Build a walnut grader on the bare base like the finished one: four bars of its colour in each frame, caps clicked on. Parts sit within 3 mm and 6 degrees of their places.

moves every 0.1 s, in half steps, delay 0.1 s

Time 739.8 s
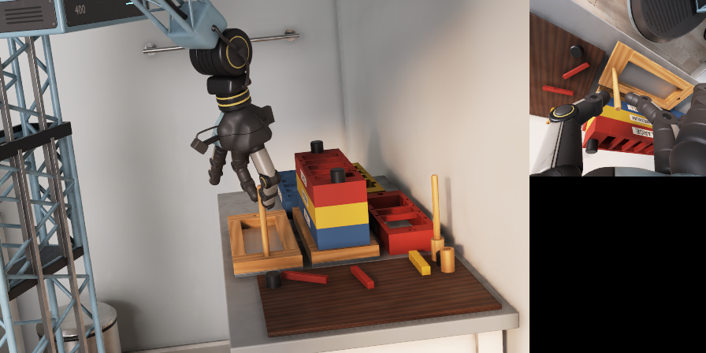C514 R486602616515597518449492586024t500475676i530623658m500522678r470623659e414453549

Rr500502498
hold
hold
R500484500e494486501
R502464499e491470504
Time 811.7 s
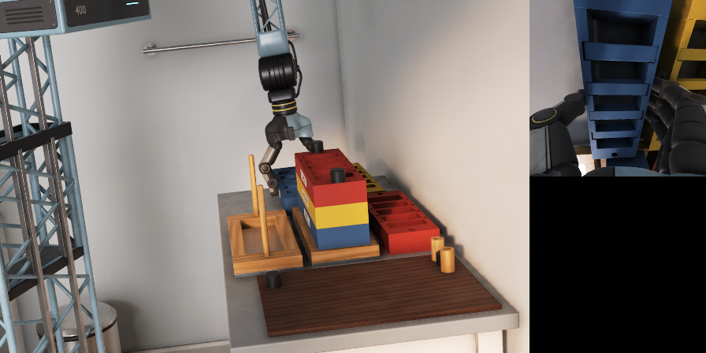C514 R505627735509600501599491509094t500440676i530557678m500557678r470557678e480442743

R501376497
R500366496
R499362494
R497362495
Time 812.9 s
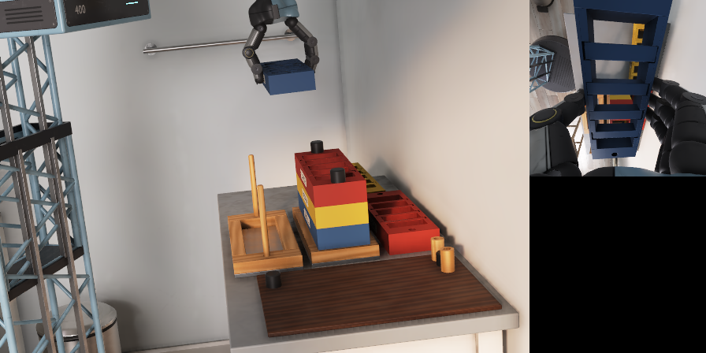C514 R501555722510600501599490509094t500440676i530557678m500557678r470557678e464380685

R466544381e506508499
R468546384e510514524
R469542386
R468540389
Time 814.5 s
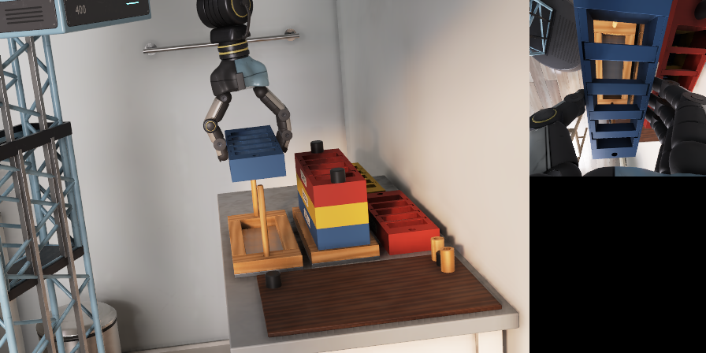C514 R483586650509600501599491509094t500440676i530557678m500557678r470557678e489410692

hold
hold
R498496501
hold
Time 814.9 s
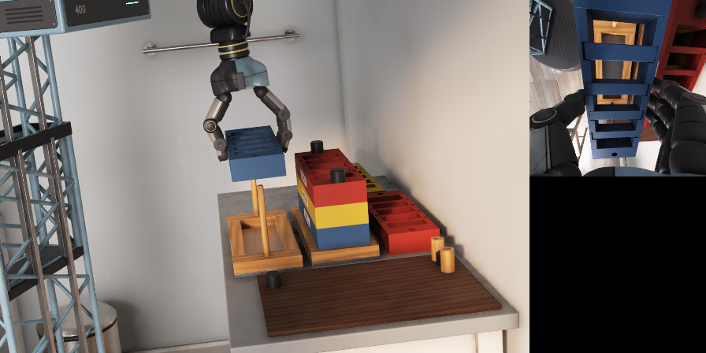C514 R483586650509600501599491509094t500440676i530557678m500557678r470557678e489410692

hold
R500498500
R501508502
R501516502
R501518502501500502500
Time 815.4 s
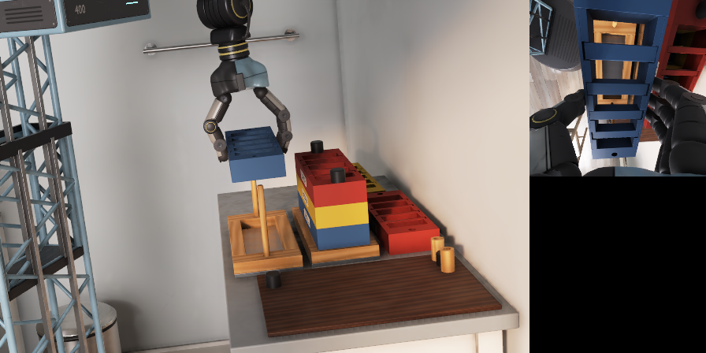C514 R483588650509600501599491509094t500440676i530557678m500557678r470557678e490412693

R500512500
R499510498
R497512499
R501516502
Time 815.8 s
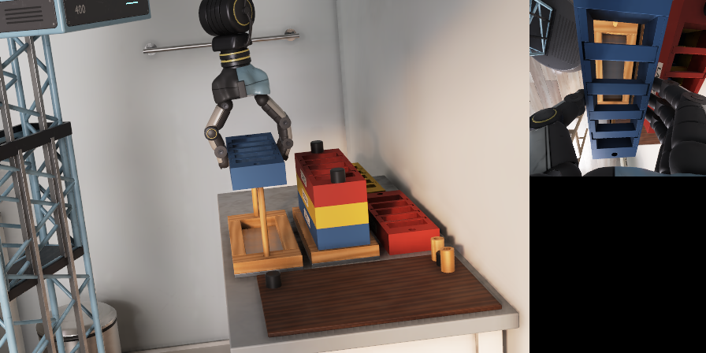C514 R483590650509600501599491509094t500440676i530557678m500557678r470557678e492415692

R500516500
R498510501
R497502499
hold
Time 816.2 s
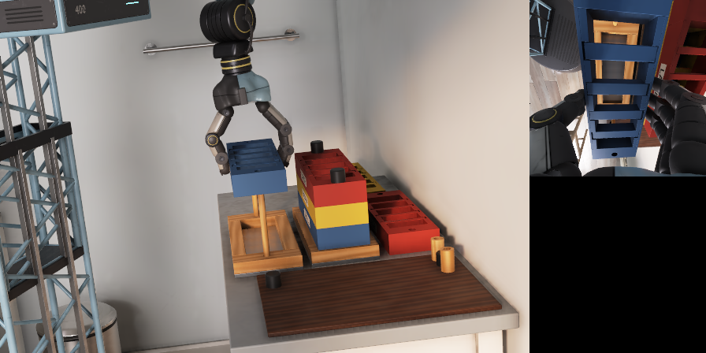C514 R483593650509600501599491509094t500440676i530557678m500557678r470557678e494418693

hold
hold
R500512500
R500532500
R500560500
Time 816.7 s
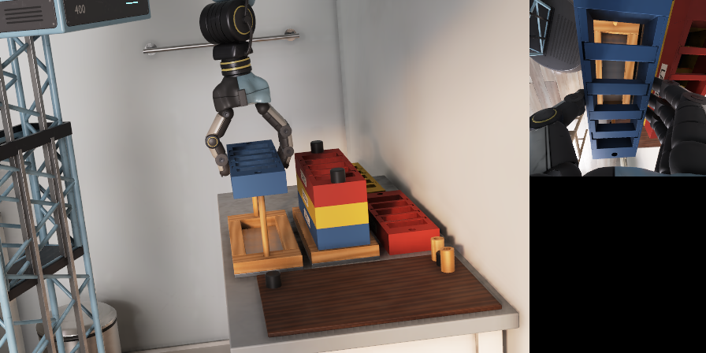C514 R483596650508600501599491509094t500440676i530557678m500557678r470557678e495422694

R501578502e534598524
R498588501e534610528
R501588502
R500578500
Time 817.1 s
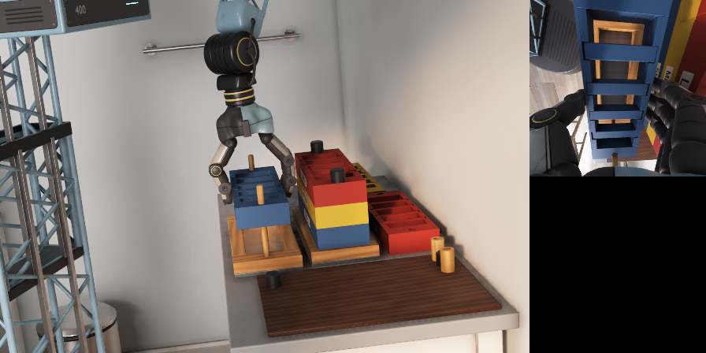C514 R483613651508600501599492509094t500440676i530557678m500557678r470557678e502442698

R497564499
R497544499
R501528502
R500512500
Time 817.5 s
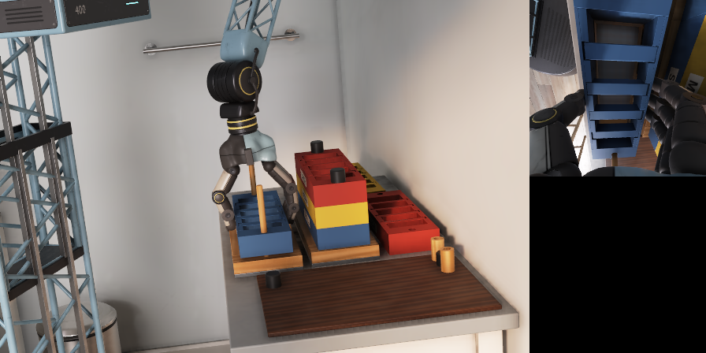C514 R483624651508600501599492509094t500440676i530557678m500557678r470557678e505454698

R500504500t500522499i500488500m500488500r500488500
Rt500508500i500496500m500496500r500496500
R500502500t500499500i500501500m500501500r500501500
hold
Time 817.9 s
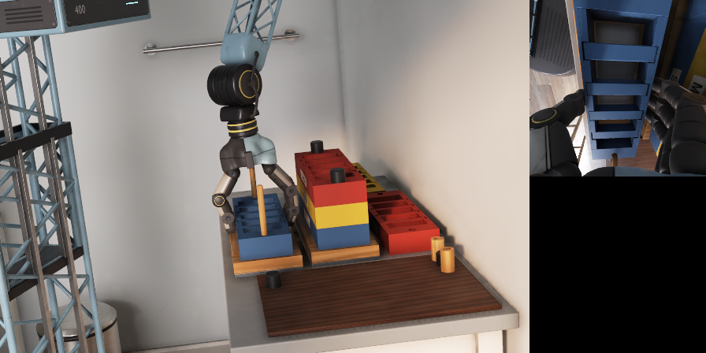C514 R483624651509600501599491509096t500438676i530558678m500558678r470558678e505454698

Ri500501500m500501500r500501500
Rt500499500i500501500m500501500r500501500
Rt500498500i500503500m500503500r500503500
Rt500494500i500507500m500507500r500507500
Rt500493500i500507500m500507500r500507500
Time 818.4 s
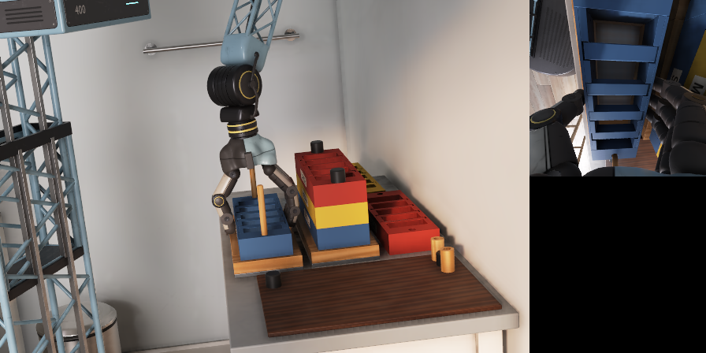C514 R483625651509600501599491509103t500435676i530562678m500562678r470562678e505454698

Rt500495500
Rt500498500
hold
hold
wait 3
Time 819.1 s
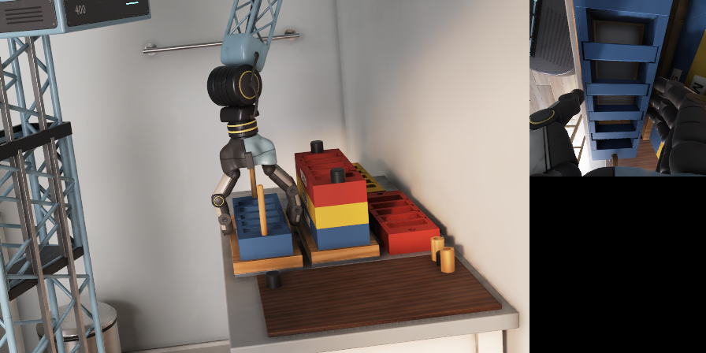C514 R483624651509600501599491509112t500431676i530566678m500566678r470566678e505454698

R500482500e495486507
R499462503e490462507
R495434516e480430514
R485420537t500502500i500499500m500499500r500499500
R473440576
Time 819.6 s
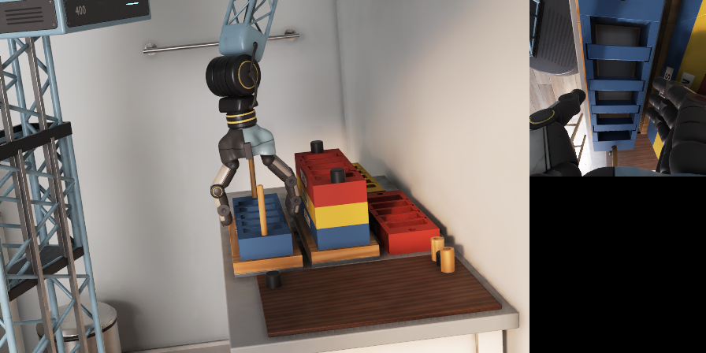C514 R482615652509600501599491509112t500431676i530566678m500566678r470566678e501442702

R458474610t500501500
R451498633499498503500e450492625
R455502636e442492627
R464502636499498503500e436484614
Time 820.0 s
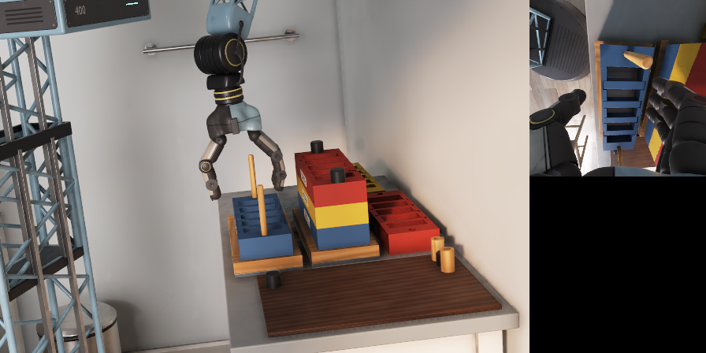C514 R475610674508600501599492510110t500432676i530566678m500566678r470566678e491438723

R477504636e436476596
R501504638502500504500e439468575
R521504639502500504500e448464552
R545504632e468464520
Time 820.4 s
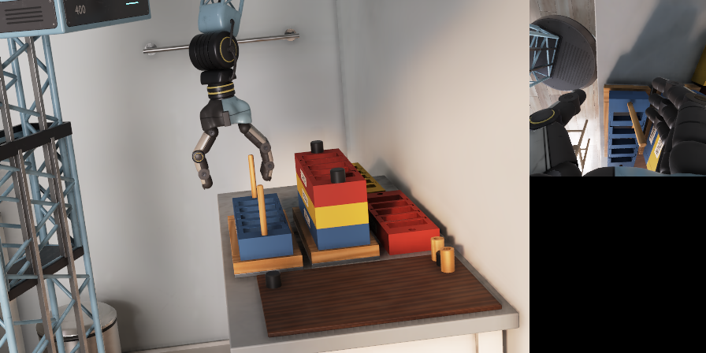C514 R471611701507600501599493510110t500432676i530566678m500566678r470566678e479432740

R566504621499498503500e488468495
R588504606e510476471
R605504591e531486449
R619502571502500504500e549498427
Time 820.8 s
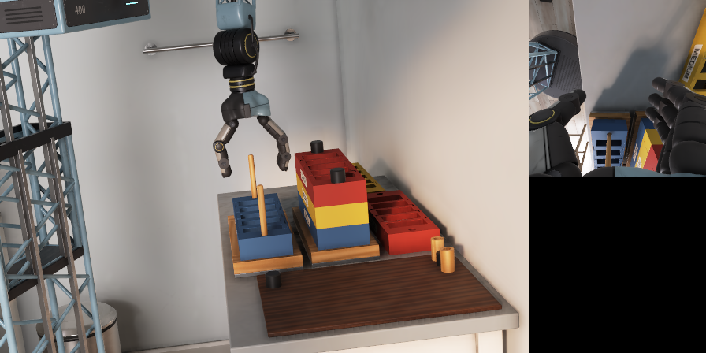C514 R488612727505600499599495511110t500432676i530566678m500566678r470566678e479427736

R628502553e558510414
R645502538e566520399
R655502529
R640504514
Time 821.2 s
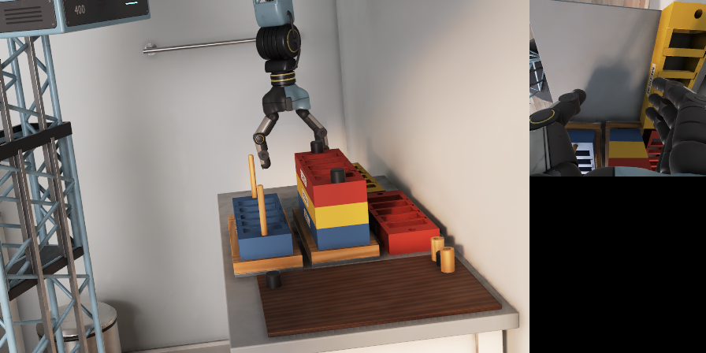C514 R510612736503600499599497511110t500432676i530566678m500566678r470566678e491431719

R633508513503498501500
R606530508
R573556504
R533562504
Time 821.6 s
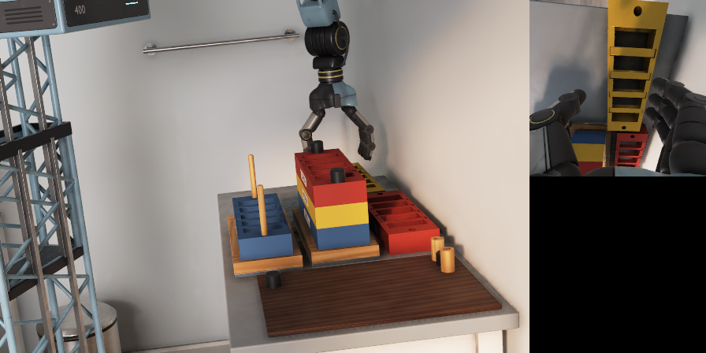C514 R535616738501600500599499511110t500432676i530566678m500566678r470566678e500443706

R509550505
R497528499
R497510499
hold
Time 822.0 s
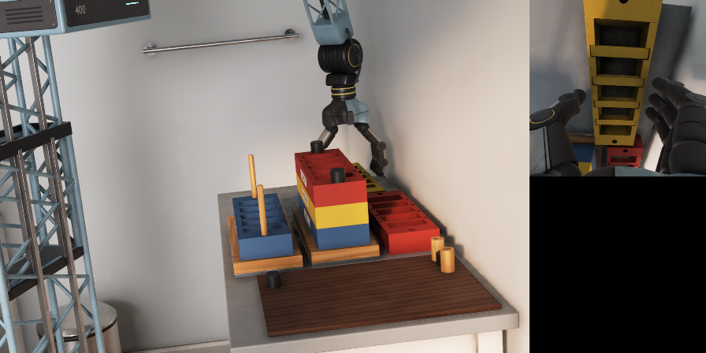C514 R538625738502600500599498511110t500432676i530566678m500566678r470566678e501449707

hold
hold
hold
hold
R500516500
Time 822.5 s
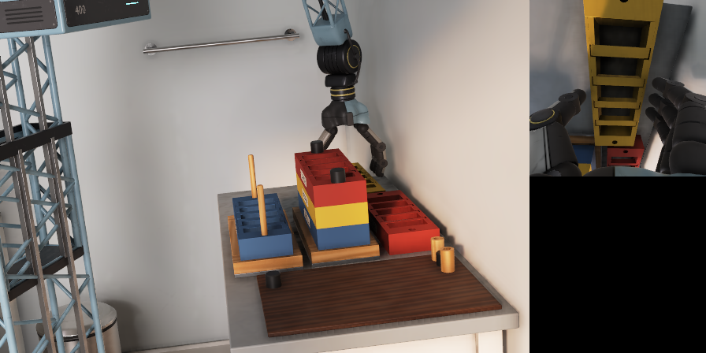C514 R537625739502600501599497511110t500432676i530566678m500566678r470566678e501449707

R500530500
R499542498
R500536500
R499524498
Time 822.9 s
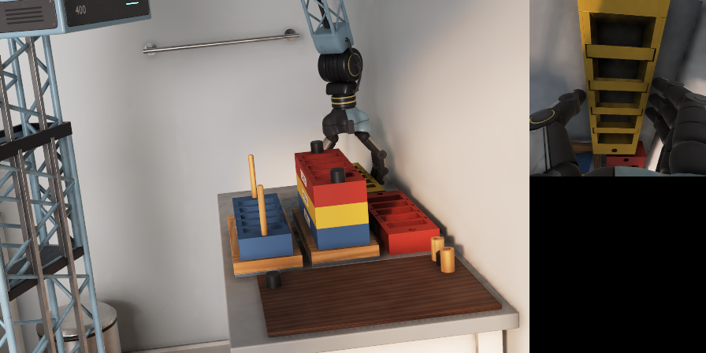C514 R537632739502600500599498511110t500432676i530566678m500566678r470566678e502456708

R500508500
hold
Rt500501500i500497500m500497500r500498500
Rt500504500i500494500m500494500r500495500
Rm500494500r500495500
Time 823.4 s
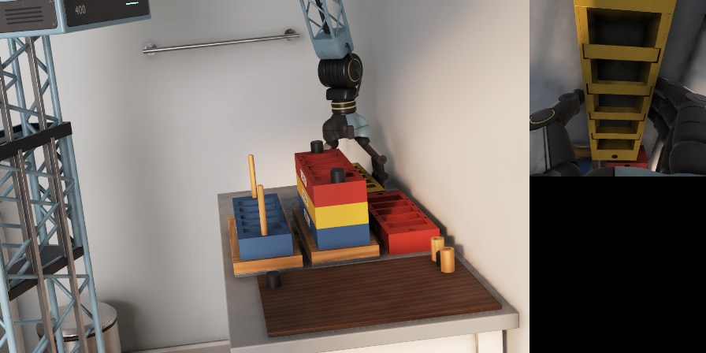C514 R537633739502600501599498511108t500433676i530564678m500564678r470565678e502456708

Rt500504500i500494500m500494500r500495500
Rt500503500i500494500m500494500r500495500
Rt500503500i500499500m500499500r500495500
Rt500503500r500495500
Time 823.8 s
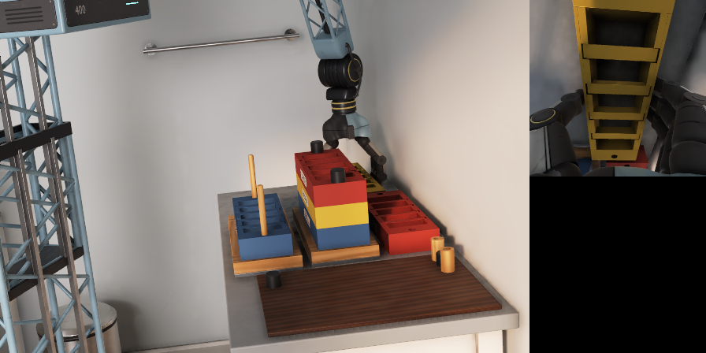C514 R537633739502600501599498511098t500437676i530558678m500558678r470558678e502456708

Rt500500501i500499500m500498500r500499500
Rt500511500i500493500m500493500r500494500
Rt500522499i500487500m500487500r500489500
Rt500530498i500484500m500484500r500484500
hold
Rt500531497i500483499m500483499r500483499
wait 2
R500496500
R500492500
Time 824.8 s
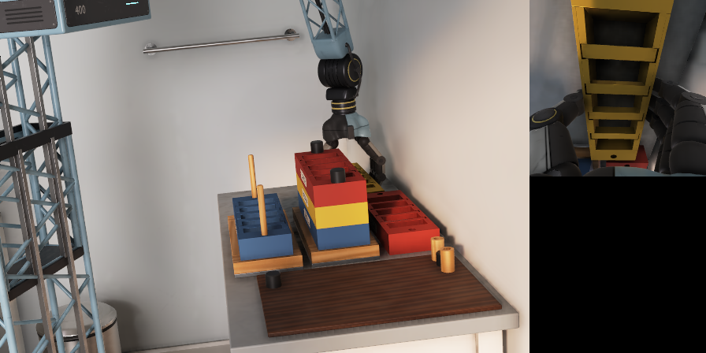C514 R537633739502600501599497511094t500439676i530556678m500556678r470556678e502456708

R500476500
R500456500
R500420500
R499388498e485406474
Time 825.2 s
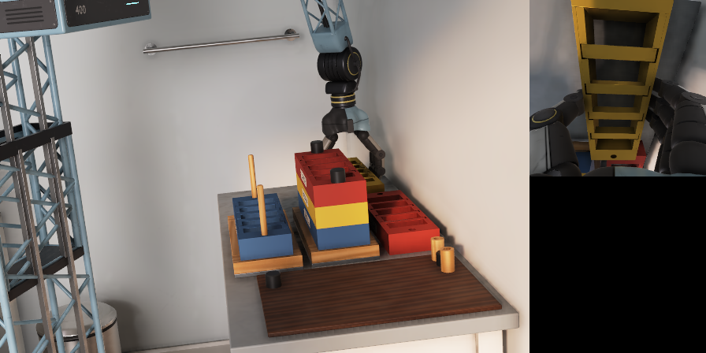C514 R537625739503600501599497511094t500439676i530556678m500556678r470556678e501449708

R498364496
R496354493
R493352490
R491352487
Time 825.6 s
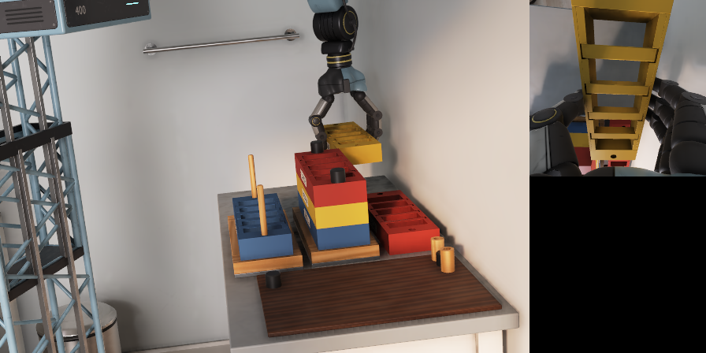C514 R537598738503600501599497511094t500439676i530556678m500556678r470556678e495425701

R484354477
R478362464e450392440
R460394437e452406434
R445432411499502503500e458424436
